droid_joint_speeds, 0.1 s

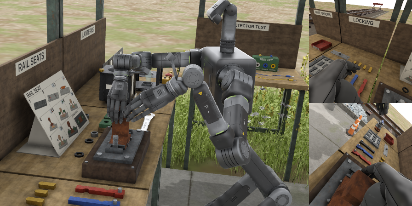R joints 87 8 -77 81 87 -67 -5, 461 129 198, -4 -4 -100, 23 97 -5, 96, tips 15 -11 123, 21 105 125, 4 104 125, -12 103 121, -28 103 103. L joints 23 54 30 120 68 -98 57, 419 403 319, 32 -56 -77, -87 -50 0, 96, tips 15 12 123, 21 -106 124, 4 -106 125, -13 -107 122, -28 -104 102. Torso joints 291. Base. Camera 574 1760 794, -14 -94 -31, -99 13 6

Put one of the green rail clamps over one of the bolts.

[0.20, 0.03, 0.17, 0.02, 0.11, -0.19, 0.17, 0.00, 0.000, 0.000, 0.000, 0.000, 0.000, 0.000, 0.000, 0.000, 0.000, 0.000, 0.000, 0.000, 0.000, 0.000, 0.000, 0.00, 0.00, 0.00, 0.00, 0.00, 0.00, 0.00, 0.00, 0.000, 0.000, 0.000, 0.000, 0.000, 0.000, 0.000, 0.000, 0.000, 0.000, 0.000, 0.000, 0.000, 0.000, 0.000, 0.000, 0.000, 0.000, 0.00]
